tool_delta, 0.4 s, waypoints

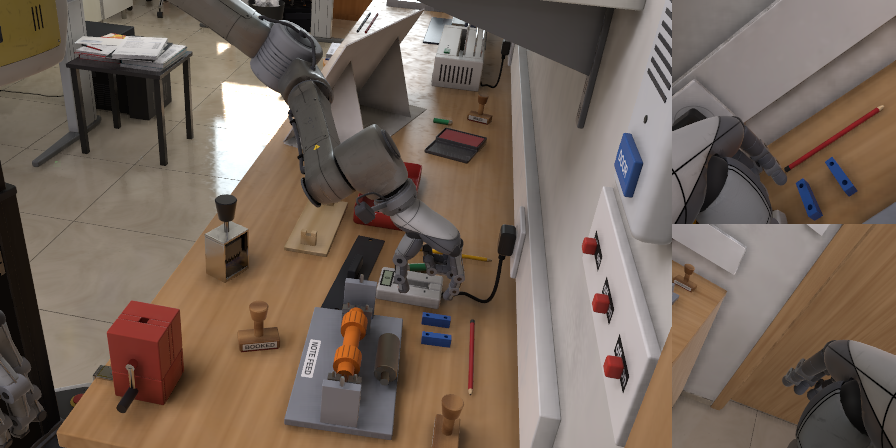R -293 459 456, 0 100 0, 90 0 -44, 104, tips 9 -10 133, 25 112 135, 7 113 135, -11 113 131. L 178 630 877, 0 100 0, -99 0 14, 33, tips 13 -17 134, 16 -85 136, 7 -47 80, -11 -44 71. Base. Camera 690, 3 51 86, 100 -6 0

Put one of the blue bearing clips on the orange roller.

R500500500 L509480531501499502501t500500500i500500500m500500500r500500500 B500500500
